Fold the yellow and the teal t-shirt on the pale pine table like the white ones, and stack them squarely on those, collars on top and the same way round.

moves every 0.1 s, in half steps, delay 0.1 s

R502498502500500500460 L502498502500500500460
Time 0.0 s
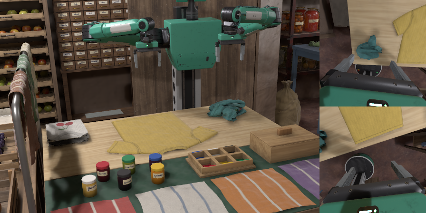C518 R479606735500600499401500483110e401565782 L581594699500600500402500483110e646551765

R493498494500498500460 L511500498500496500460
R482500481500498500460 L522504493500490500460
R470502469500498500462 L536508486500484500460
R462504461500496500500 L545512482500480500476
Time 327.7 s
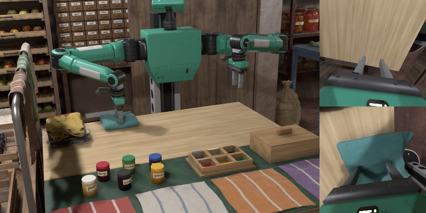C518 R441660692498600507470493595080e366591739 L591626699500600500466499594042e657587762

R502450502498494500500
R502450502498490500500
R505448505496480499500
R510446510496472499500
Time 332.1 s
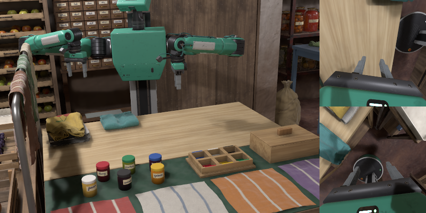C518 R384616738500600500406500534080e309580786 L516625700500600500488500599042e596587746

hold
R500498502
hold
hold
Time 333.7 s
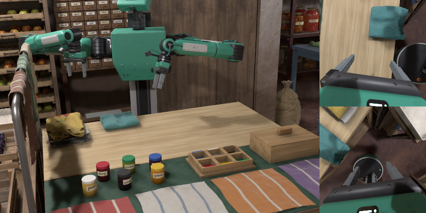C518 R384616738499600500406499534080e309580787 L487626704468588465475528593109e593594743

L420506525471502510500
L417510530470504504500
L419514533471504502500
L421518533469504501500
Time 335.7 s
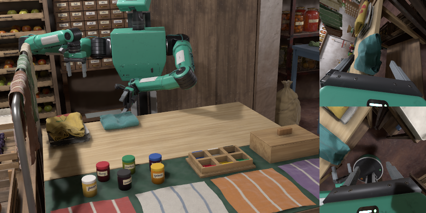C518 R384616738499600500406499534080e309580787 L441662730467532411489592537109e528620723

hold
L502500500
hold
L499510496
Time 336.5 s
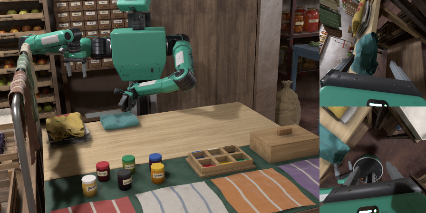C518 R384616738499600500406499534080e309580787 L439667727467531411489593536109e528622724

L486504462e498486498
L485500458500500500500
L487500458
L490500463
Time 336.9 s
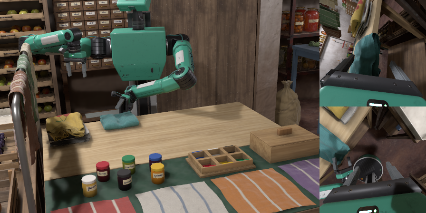C518 R384616738499600500406499534080e309580787 L436668719467531411489593536109e528620723

L492498472
L497498485
hold
L502498500
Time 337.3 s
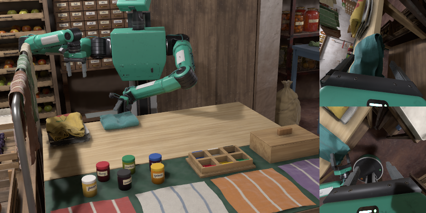C518 R384616738499600500406499534080e309580787 L434669713467531411489593536109e529619723

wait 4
L503498503
hold
hold
hold
L502498500494500499500
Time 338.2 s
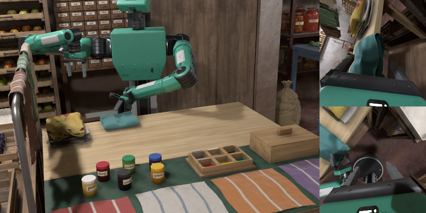C518 R384616738499600500406499534080e309580787 L435669713467531411489593536109e529619723

L500496498490500498500
L501496496486500497500e484494498
L501494496482500496500
L501494496484500496500
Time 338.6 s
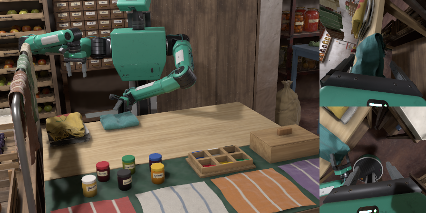C518 R384616738499600500406499534080e309580787 L435668713468523408492596527109e526618723

L500496498489500495500
L502498500493500496500
hold
hold
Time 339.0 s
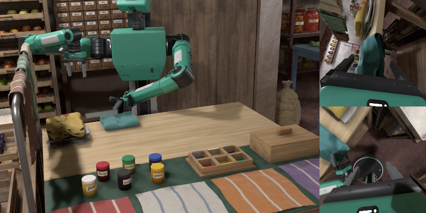C518 R384616738499600500406499534080e309580787 L435668712468519407494597522109e525618723

L502494502500500502460
L501492504500500502460
L501490506500498500460
L501490506500498500460
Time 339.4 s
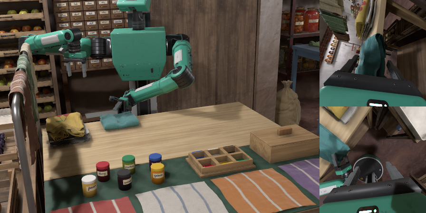C518 R384616738499600500406499534080e309580787 L434667713469518407493597521069e525618723

L499488506500500500460
L501490506500500500460
L501492504500500500460
L502496502500500500476
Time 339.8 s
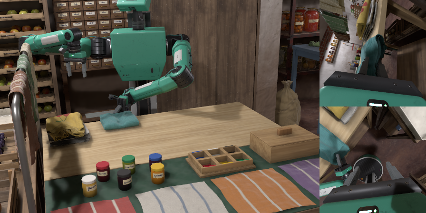C518 R384616738499600500406499534080e309580787 L434665713469519407493597522014e524617723

hold
hold
L502500502
hold
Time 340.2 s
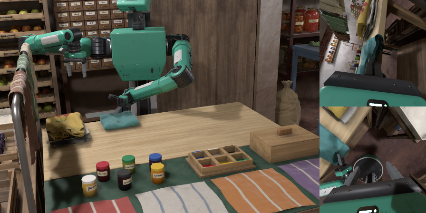C518 R384616738499600500406499534080e309580787 L434665713469519407493597522003e524617723

hold
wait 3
L502490500506500501500
L502482498513500505500e517484496
L504476499519500506500e524480495
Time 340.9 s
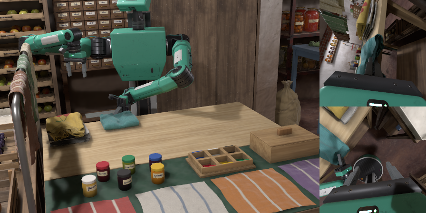C518 R384616738499600500406499534080e309580787 L434665713469520407493597523003e525617723

L505474497521500507500
L504470493525500508500
L504466491527502508500
L506464491529502509500
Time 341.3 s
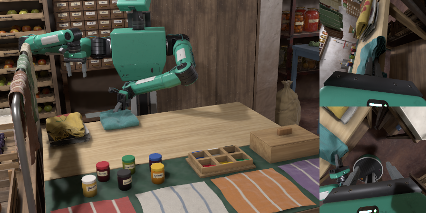C518 R384616738499600500406499534080e309580787 L435659712467534412488591540003e533612722

L507462489531500509500e544472498
L507462485531500509500e543470500
L506462483531500509500e541472501
L508464481531500509500e542478503
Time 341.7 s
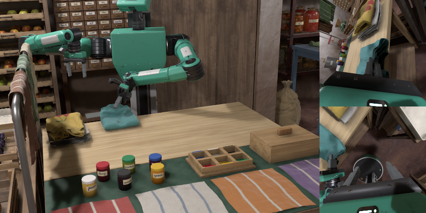C518 R384616738499600500406499534080e309580787 L436652710464549420483581557003e540608721

L509464479529500509500e542476503
L509466477526500510500
L507468479523500507500
L506474481521500507500
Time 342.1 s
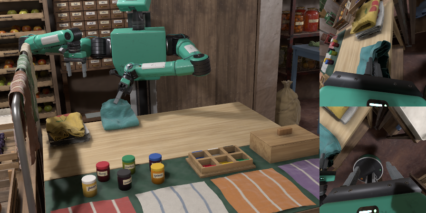C518 R384616738499600500406499534080e309580787 L437644704460563433478564573003e550602723

L506476485515500506500
L504486493509498504500
L502494498
L502498502500500500500
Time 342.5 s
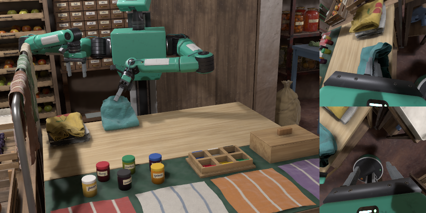C518 R384616738499600500406499534080e309580787 L438641702458567439476556579003e552600723

hold
hold
hold
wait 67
L506494493506500501500
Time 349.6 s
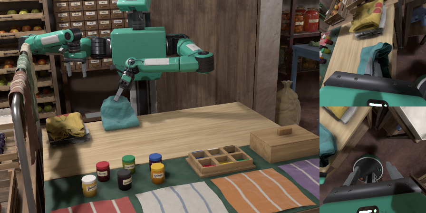C518 R384616738499600500406499534080e309580787 L438641702458568439476556579003e552600723

L510490484512500503500
L511482478515500506500
L512478476519500506500
L512472474521500505500
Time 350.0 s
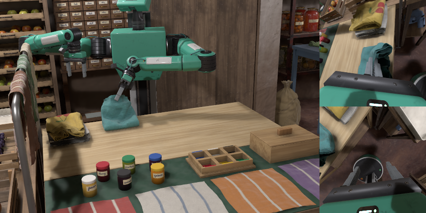C518 R384616738499600500406499534080e309580787 L440638697456572447474547585003e556598724

L511466472523500505500
L508460473525500508500
L508456475525500508500e508478502
L507448479525500508500
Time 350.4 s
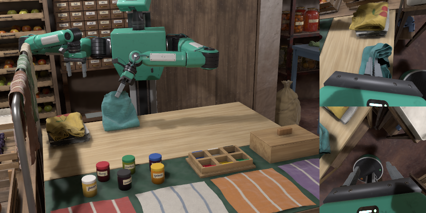C518 R384616738499600500406499534080e309580787 L441630691452578460473530591003e559594725

L504444480525500508500
L502440482523500507500
L500438482517500506500
L495434485513498505500
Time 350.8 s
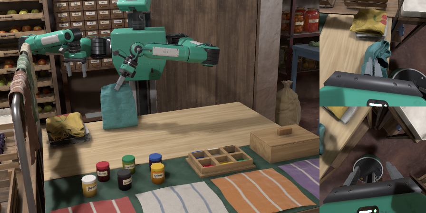C518 R384616738499600500406499534080e309580787 L442618687448581473472513595003e558590725

L493432486514498503500
L490432490512500503500
L490436491511500505500e478468497
L491444496509500504500e480472498
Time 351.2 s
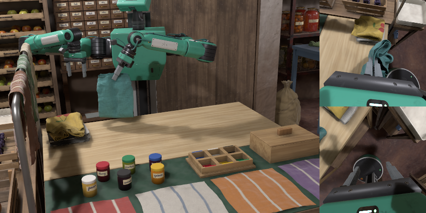C518 R384616738499600500406499534080e309580787 L440605684446582480471504596003e554585724

L493452496507500504500
L496470499
hold
L502496502500500500500
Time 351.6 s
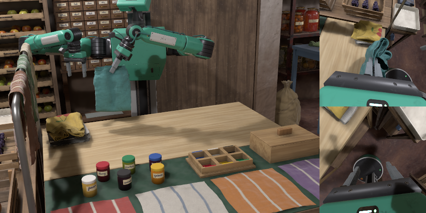C518 R384616738499600500406499534080e309580787 L438598684445582483471500596003e551582723

hold
hold
hold
hold
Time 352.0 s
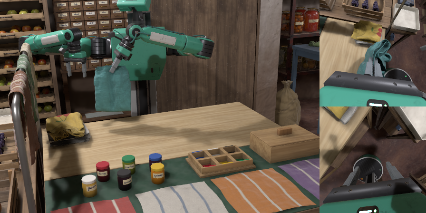C518 R384616738499600500406499534080e309580787 L438598684445582483471500596003e551582723

hold
hold
hold
hold
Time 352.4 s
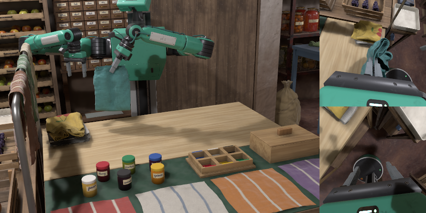C518 R384616738499600500406499534080e309580787 L438598684445582483471500596003e551582723

hold
hold
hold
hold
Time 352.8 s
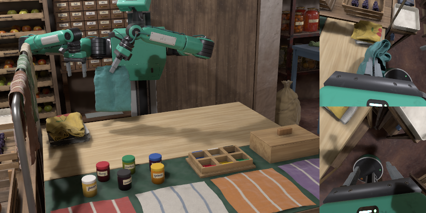C518 R384616738499600500406499534080e309580787 L438598684445582483471500596003e551582723

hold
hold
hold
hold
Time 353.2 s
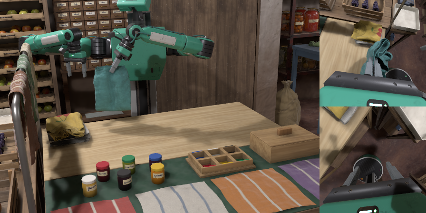C518 R384616738499600500406499534080e309580787 L438598684445582483471500596003e551582723

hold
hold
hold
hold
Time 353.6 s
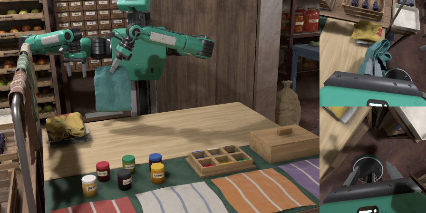C518 R384616738499600500406499534080e309580787 L438598684445582483471500596003e551582723

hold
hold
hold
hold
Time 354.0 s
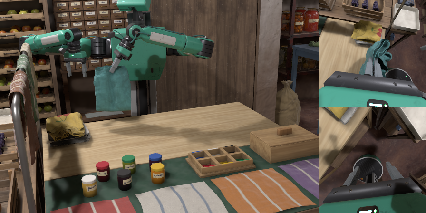C518 R384616738499600500406499534080e309580787 L438598684445582483471500596003e551582723

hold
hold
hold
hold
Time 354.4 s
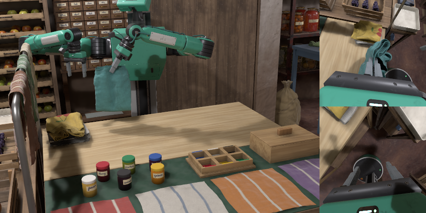C518 R384616738499600500406499534080e309580787 L438598684445582483471500596003e551582723

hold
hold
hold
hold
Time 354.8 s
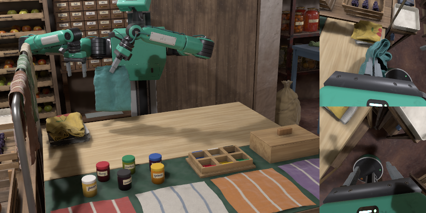C518 R384616738499600500406499534080e309580787 L438598684445582483471500596003e551582723

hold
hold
R503498503498498500500 L501498504500498500500
R504498501496496499500 L501496506
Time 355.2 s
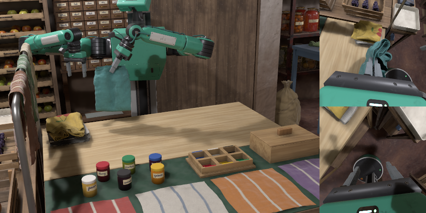C518 R384616738499600500406499534080e309580787 L438598684445582483471500596003e551582723

R504496501496494499500 L501496506500498500500
R506496501496492499500 L501494506500498500500
R508498500494492501500 L498496508500496500500
R508498500492490500500 L498494510500496500500
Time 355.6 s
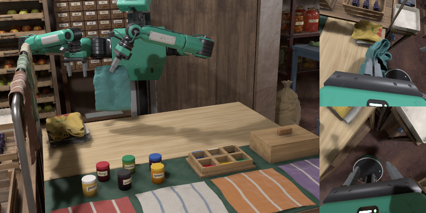C518 R385616738500600497404501530080e309580788 L438598684446582482470500595003e551581723

R508496500492488498500 L498494510500494500500
R508496500492488498500 L498492510500494500500
R508496500490488498500 L497494512500494500500
R509496498490486498500 L497494512500494500500
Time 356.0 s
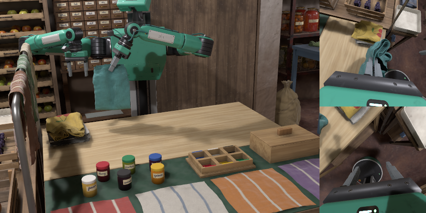C518 R386615737501600491402503521080e309581788 L437597686447582480466501594003e551580723

R511496498490484498500 L497494514500494502500
R511496498488484499500 L497492514500494502500
R513496499488484499500 L497492514502492500500
R513496499488482497500 L496492516502492500500
